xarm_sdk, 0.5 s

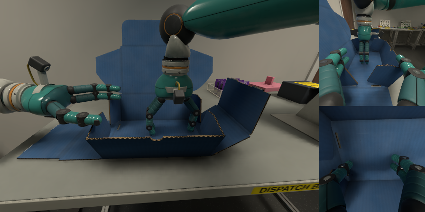R 483 -34 869, 0 1 -100, -6 100 1, 89, tips 0 -54 146, 12 53 147, -12 52 147. L 444 116 958, 4 -99 -9, -100 -4 -3, 114, tips 0 67 146, 12 -65 147, -12 -63 148. Base. Head 0 25. Camera 198 0 1065, 91 0 -42, 0 -100 0
right.set_servo_cartesian([482.9, -33.7, 868.8, 179.4, 0.2, -176.3])
right.set_gripper_position(603)
right.move_thumb(0.0, -54.2, 145.8)
right.move_index(11.5, 52.7, 146.8)
right.move_middle(-11.5, 52.0, 146.8)
left.set_servo_cartesian([443.6, 115.8, 958.3, -163.9, -84.3, -103.8])
left.set_gripper_position(765)
left.move_thumb(0.0, 66.6, 145.9)
left.move_index(11.5, -65.0, 146.7)
left.move_middle(-11.5, -63.0, 147.6)
base.move(0.0, 0.0, 0.0)
head.move(0.0, 25.0)

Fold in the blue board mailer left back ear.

right.set_servo_cartesian([481.9, -36.0, 852.6, 180.3, -0.3, -176.5])
right.set_gripper_position(504)
right.move_thumb(0.0, -48.2, 145.8)
right.move_index(11.5, 47.1, 147.9)
right.move_middle(-11.5, 55.2, 146.7)
left.set_servo_cartesian([472.6, 115.0, 970.1, -209.2, -82.4, -59.2])
left.set_gripper_position(771)
left.move_thumb(0.0, 66.0, 145.8)
left.move_index(11.5, -64.9, 146.5)
left.move_middle(-11.5, -64.4, 146.4)
head.move(-0.1, 25.0)
